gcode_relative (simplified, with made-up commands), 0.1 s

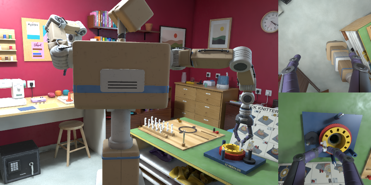R -17 -654 909, 2 1 -100, 85 52 2, 7, tips 0 -12 145, 0 12 146. L 453 279 1206, 0 0 -100, 0 -100 0, 126, tips 0 75 146, 0 -74 147. Base. Camera -1109 48 1380, 97 -12 -19, -12 -99 2

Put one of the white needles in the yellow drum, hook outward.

T1 G91 G1 X0.1 Y-0.2 Z-2.0 A0.0 B0.0 C0.0 S0.0
